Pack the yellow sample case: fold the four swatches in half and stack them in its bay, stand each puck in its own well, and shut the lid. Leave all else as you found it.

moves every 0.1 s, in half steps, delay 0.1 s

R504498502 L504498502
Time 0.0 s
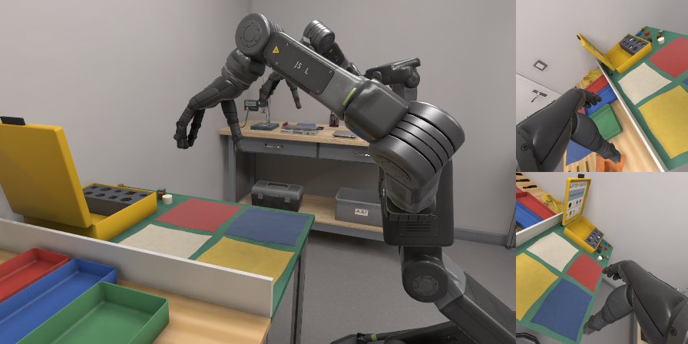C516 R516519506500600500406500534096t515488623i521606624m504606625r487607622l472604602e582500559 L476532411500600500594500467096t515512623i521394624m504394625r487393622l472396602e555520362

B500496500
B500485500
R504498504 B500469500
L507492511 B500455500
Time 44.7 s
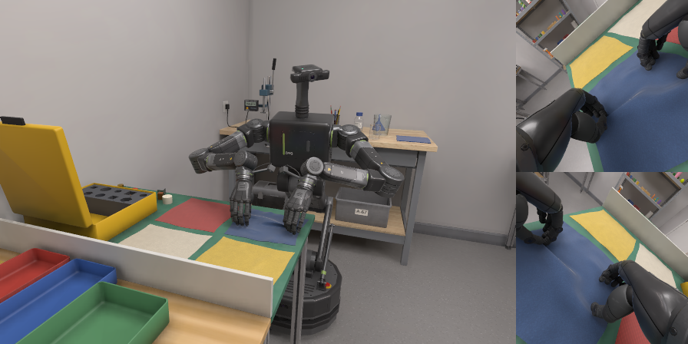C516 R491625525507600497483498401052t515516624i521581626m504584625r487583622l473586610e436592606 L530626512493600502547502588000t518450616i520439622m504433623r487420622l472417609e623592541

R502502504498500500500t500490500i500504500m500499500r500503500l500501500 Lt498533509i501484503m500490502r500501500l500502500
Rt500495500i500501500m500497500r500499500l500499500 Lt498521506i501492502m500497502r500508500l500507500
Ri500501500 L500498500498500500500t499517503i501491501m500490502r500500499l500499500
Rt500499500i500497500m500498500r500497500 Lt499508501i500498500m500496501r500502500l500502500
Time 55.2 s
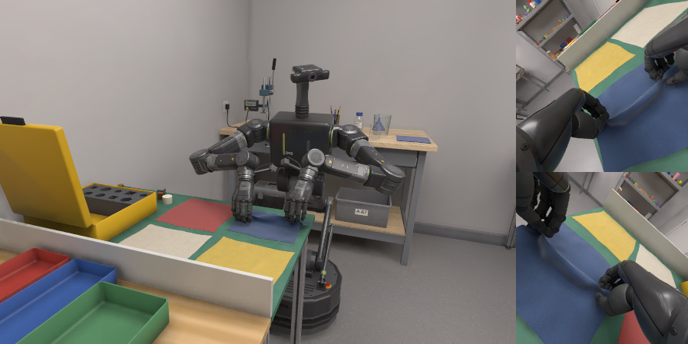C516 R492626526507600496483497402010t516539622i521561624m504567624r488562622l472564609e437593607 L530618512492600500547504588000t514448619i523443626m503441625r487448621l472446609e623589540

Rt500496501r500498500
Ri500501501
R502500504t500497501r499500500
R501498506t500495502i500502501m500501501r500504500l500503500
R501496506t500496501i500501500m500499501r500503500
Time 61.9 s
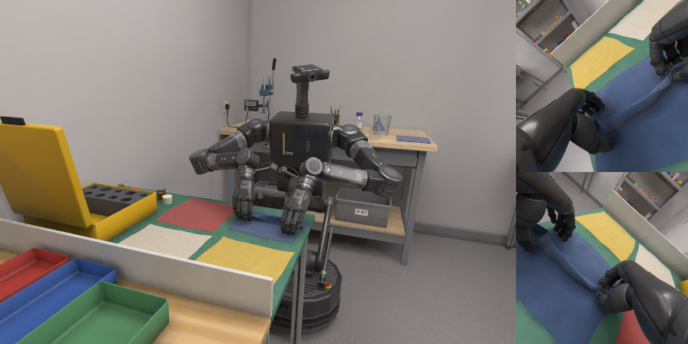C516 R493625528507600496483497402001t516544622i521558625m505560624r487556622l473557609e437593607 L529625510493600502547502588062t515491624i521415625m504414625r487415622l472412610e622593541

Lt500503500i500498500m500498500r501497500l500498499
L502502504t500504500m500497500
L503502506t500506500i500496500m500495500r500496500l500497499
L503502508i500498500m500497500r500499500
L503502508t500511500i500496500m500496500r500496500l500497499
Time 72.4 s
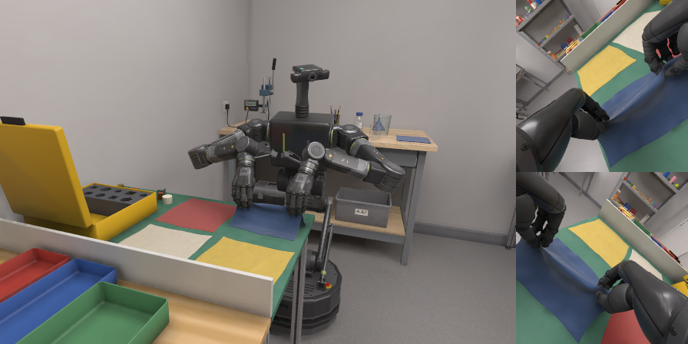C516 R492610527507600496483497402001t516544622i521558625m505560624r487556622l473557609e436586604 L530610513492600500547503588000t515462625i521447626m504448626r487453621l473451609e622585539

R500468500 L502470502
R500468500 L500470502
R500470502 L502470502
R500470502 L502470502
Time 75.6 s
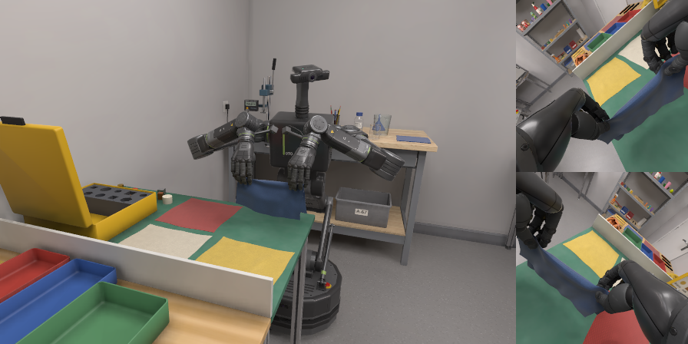C516 R492589527507600496483497402001t516544622i521558625m505560624r487556622l473557609e437574599 L531589513492600501547503588000t515462625i521447626m504448626r487453621l473451609e618574536

R473488493498496502500 L476488502500496502500
R471486491500496502500 L472486501500494502500
R469484491500496502500 L470484501
R467484491500496502500 L468484503498496502500
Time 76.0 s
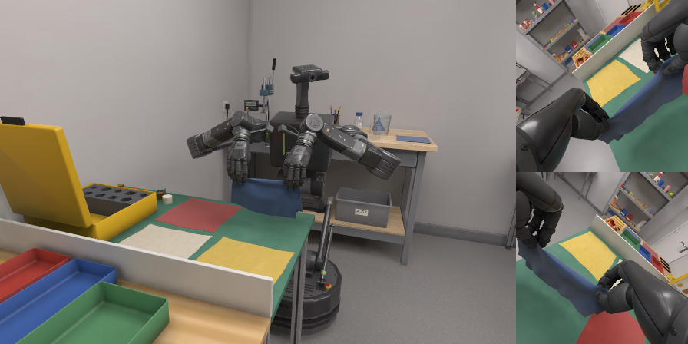C516 R485586524505600495485496401001t516544622i521558625m505560624r487556622l473557609e435573601 L524586513491600500544504590000t515462625i521447626m504448626r487453621l473451609e612572535

R463484488498496502500 L466484501498494502500
R461482488498494502500 L464482502500494502500
R459480488498494502500 L462482502500494502500
R459480488500494502500 L460482500500494502500
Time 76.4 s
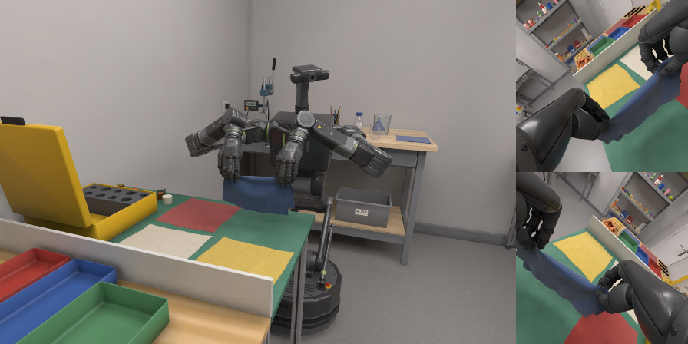C516 R478584522504600495489495401001t516544622i521558625m505560624r487556622l473557609e433572603 L518583513490600500541504591000t515462625i521447626m504448626r487453621l473451609e603570534

R457482488500494502500 L460482500500494502500
R457482486498494502500 L460480500500494504500
R457480486498496502500 L462480502498494504500
R459480486498496502500 L462480502498494504500
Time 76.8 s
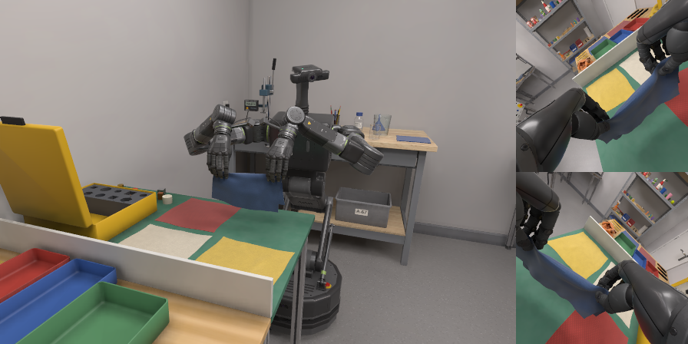C516 R469580519503600494493494400001t516544622i521558625m505560624r487556622l473557609e432570605 L509580513488599499537505593000t515462625i521447626m504448626r487453621l473451609e595567534

R459480488498494502500 L462482502500494502500
R459482488500494504500 L460482500500494502500e459478508
R461482488500494504500 L462482500500494502500
R463482486 L464480500500496504500
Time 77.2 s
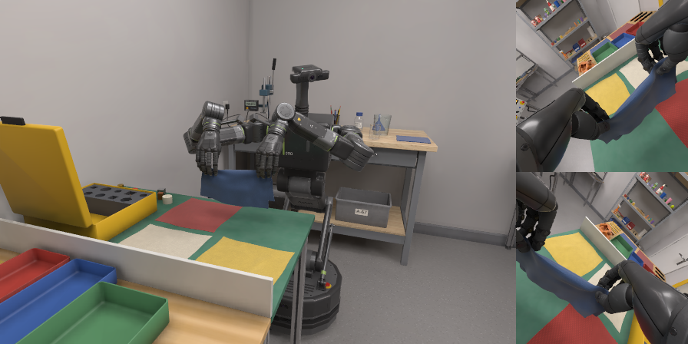C516 R460577516502600494497494400001t516544622i521558625m505560624r487556622l473557609e431568605 L500577512487599498533506594000t515462625i521447626m504448626r487453621l473451609e586563536

R465484488498496502500 L468484501500496504500
R467482489498494502500 L468482499498496502500
R469482491 L472484501500494502500
R471484491500496502500 L474486501
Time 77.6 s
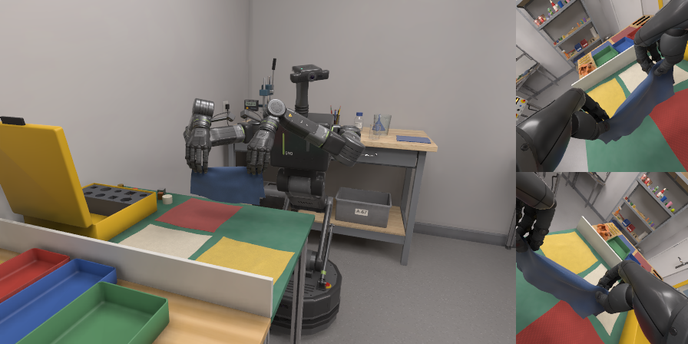C516 R452574513501600493501493400001t516544622i521558625m505560624r487556622l473557609e432567605 L493574512486599498530507595000t515462625i521447626m504448626r487453621l473451609e579560538

R475488491500496502500 L478488502500496502500
R481488492 L480488500498496502500
R488490495498498502500 L490492501
R498494500
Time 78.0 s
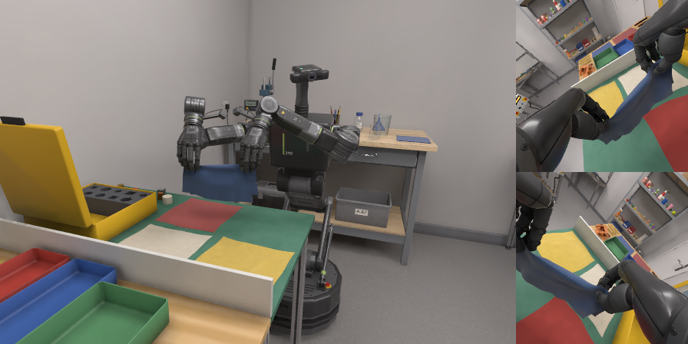C516 R447572511501600493503493400001t516544622i521558625m505560624r487556622l473557609e432565604 L488572512485599497527507596000t515462625i521447626m504448626r487453621l473451609e574558540

hold
hold
hold
hold
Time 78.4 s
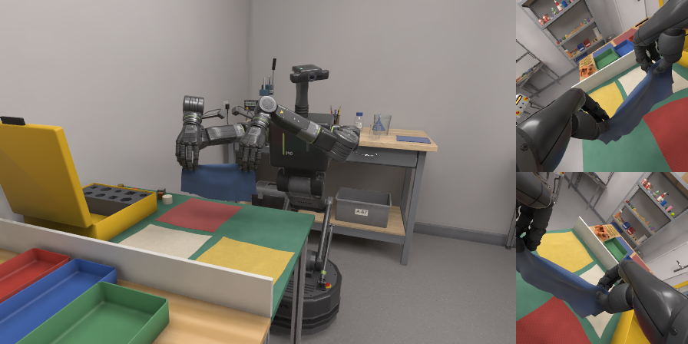C516 R447572511500600492503492400001t516544622i521558625m505560624r487556622l473557609e432565604 L488572512485599497527507596000t515462625i521447626m504448626r487453621l473451609e575558540

hold
hold
L504496500
hold
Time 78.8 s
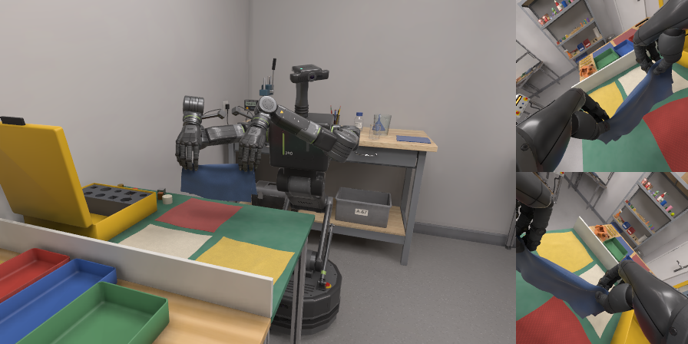C516 R447572511500600492503492400001t516544622i521558625m505560624r487556622l473557609e432565604 L488572512485599497527507596000t515462625i521447626m504448626r487453621l473451609e575558540

hold
hold
hold
R504496500
Re512518485
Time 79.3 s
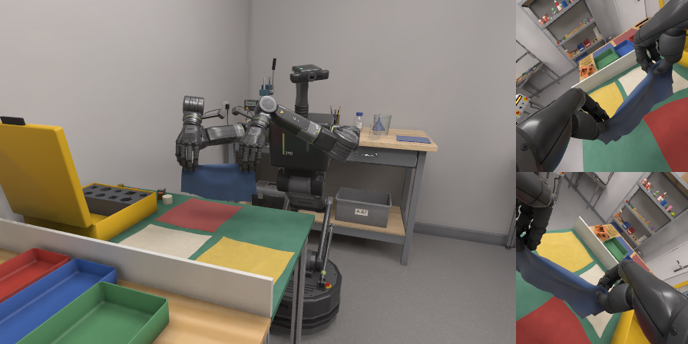C516 R447572511500600492503492400001t516544622i521558625m505560624r487556622l473557609e432565604 L488571512485599497527507596000t515462625i521447626m504448626r487453621l473451609e575558540

Re521534474
Re525542472
Re527536471
Re531536469
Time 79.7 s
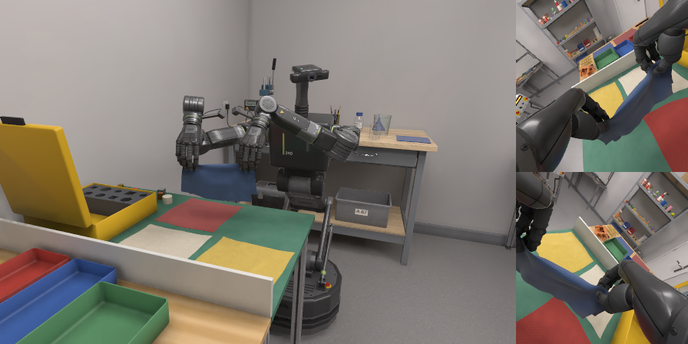C516 R447572511500600492503492400001t516544622i521558625m505560624r487556622l473557609e436573599 L488572512485599497527507596000t515462625i521447626m504448626r487453621l473451609e575558540

Re536536467
Re540534466 L504498502
Re541528468
Re533518475
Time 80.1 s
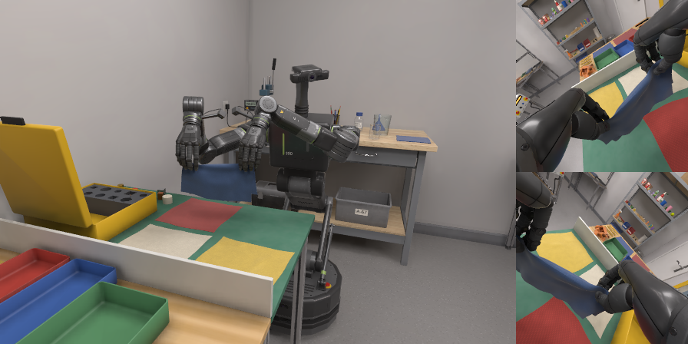C516 R447572511501600492503492400001t516544622i521558625m505560624r487556622l473557609e444580593 L488572512485599497527507596000t515462625i521447626m504448626r487453621l473451609e575558540

hold
R502498502
hold
hold
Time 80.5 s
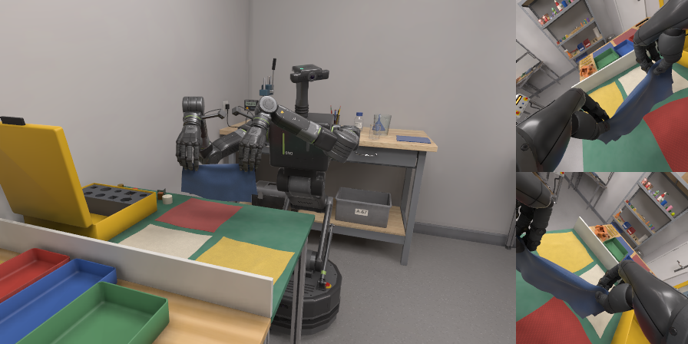C516 R447572511500600493503493400001t516544622i521558625m505560624r487556622l473557609e446581592 L488572512485599497527507596000t515462625i521447626m504448626r487453621l473451609e575558540

hold
B501499499
B506496495
B515490489
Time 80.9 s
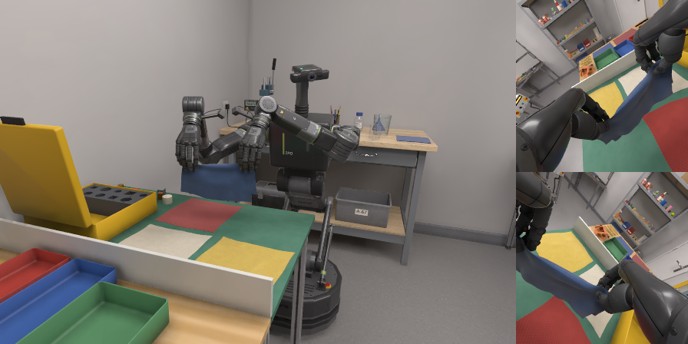C516 R446571511500600492503492400001t516544622i521558625m505560624r487556622l473557609e445581592 L487571512485599497527507596000t515462625i521447626m504448626r487453621l473451609e573558539

B525483481
B534476474
B541471468
B547466463
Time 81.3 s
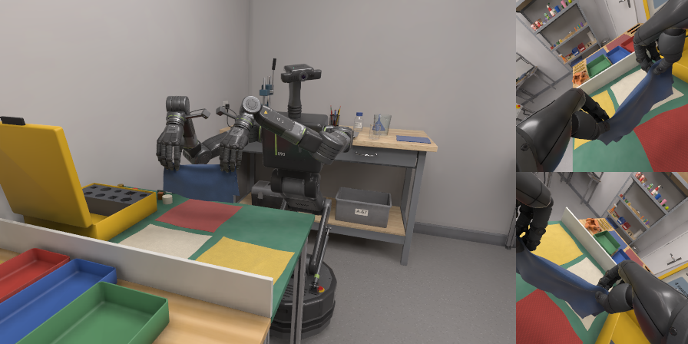C516 R423572509499600493496493400001t516544622i521558625m505560624r487556622l473557609e428581590 L464572507484599498534507594000t515462625i521447626m504448626r487453621l473451609e552559529

B551463460
R501496506500500500500 L502494504500500500500 B554460458
R502496504 B555459456
B554459456
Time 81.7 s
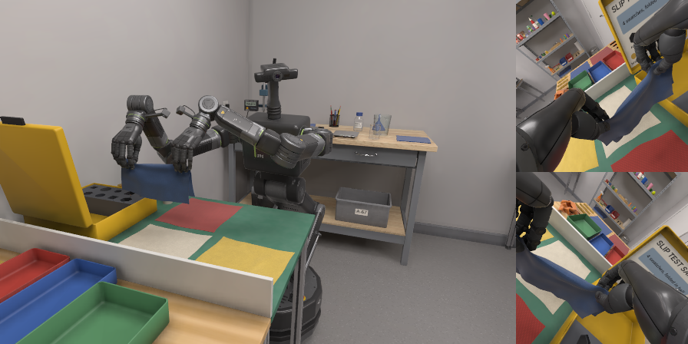C516 R384572512499600493484493402001t516544622i521558625m505560624r487556622l473557609e399581591 L424572504484599500545507589000t515462625i521447626m504448626r487453621l473451609e515558515

L502498504 B552462459
B549465462
B543469466
B537473471
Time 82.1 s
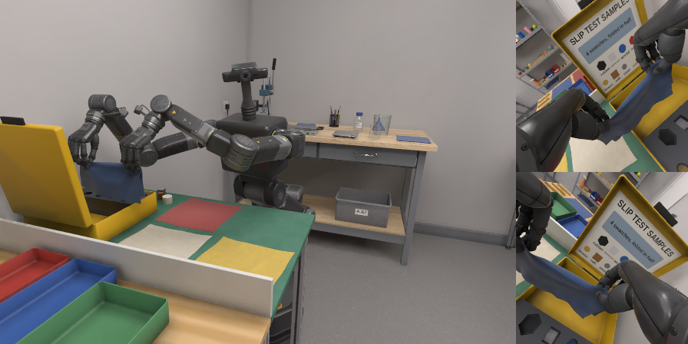C516 R348572518498600493472493404001t516544622i521558625m505560624r487556622l473557609e372581596 L387572506485599502555507583000t515462625i521447626m504448626r487453621l473451609e479558506

B529479478
B520486484
B510493492
hold
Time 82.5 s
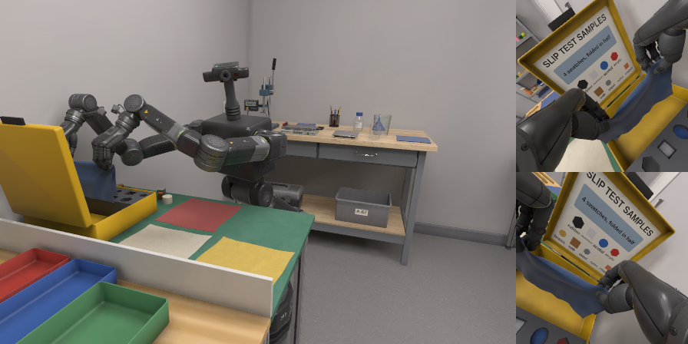C516 R332572522498600493468493406001t516544622i521558625m505560624r487556622l473557609e360581598 L371572509485599503559507581000t515462625i521447626m504448626r487453621l473451609e463558504

hold
hold
hold
hold
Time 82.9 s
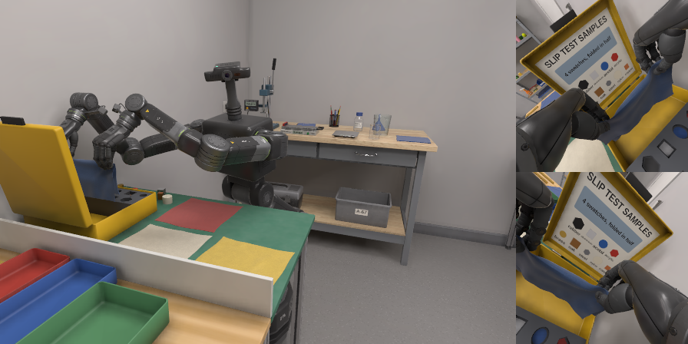C516 R333571522497600493468493406001t516544622i521558625m505560624r487556622l473557609e360581598 L372571509485599503559507581000t515462625i521447626m504448626r487453621l473451609e463558504

hold
hold
hold
hold
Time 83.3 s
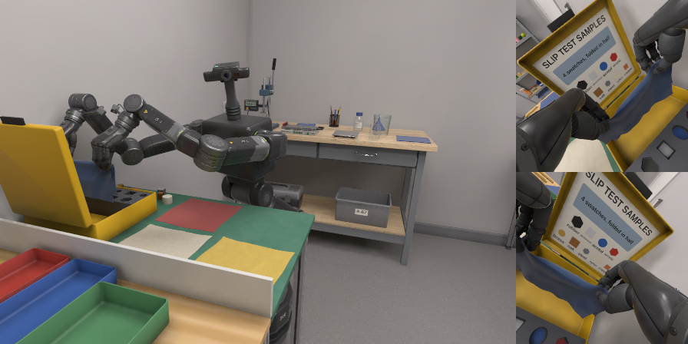C516 R333572522498600493468493406001t516544622i521558625m505560624r487556622l473557609e360581598 L372572509485599503559507581000t515462625i521447626m504448626r487453621l473451609e463558504

hold
hold
hold
hold
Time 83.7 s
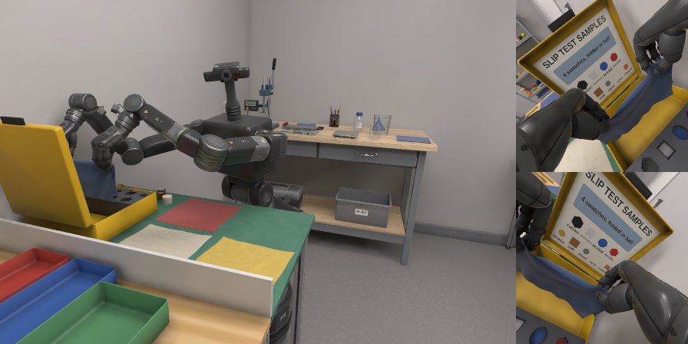C516 R333572522498600493468493406001t516544622i521558625m505560624r487556622l473557609e360581598 L372572509485599503559507581000t515462625i521447626m504448626r487453621l473451609e463558504

hold
hold
hold
R504502504 L504502504
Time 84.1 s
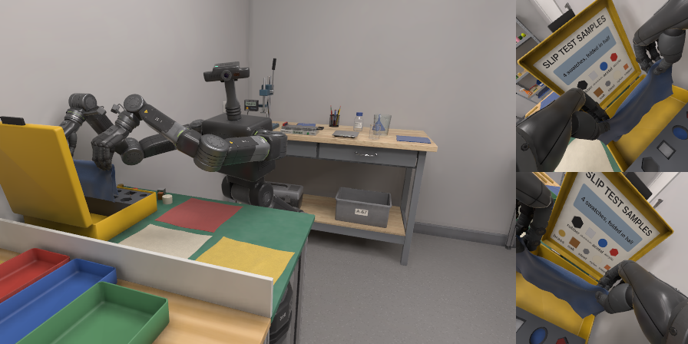C516 R333572522498600493468493406001t516544622i521558625m505560624r487556622l473557609e360581598 L372572509485599503559507581000t515462625i521447626m504448626r487453621l473451609e463558504

R503506508 L503508508
R503510512 L503512512
R501512512 L503512514
R503514512 L503512512
